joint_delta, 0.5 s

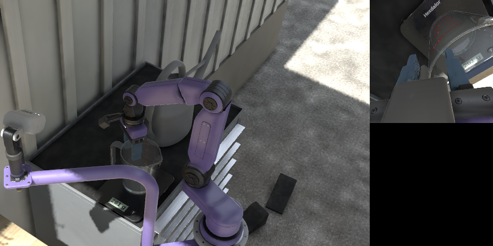R joints -25 -23 -7 129 2 61 122, 264 227 116, -6 -1 -100, -96 -26 6, 45. Camera -817 444 1312, 68 -24 -69, -23 -97 11

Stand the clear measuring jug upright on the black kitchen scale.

R498506469428498603500500
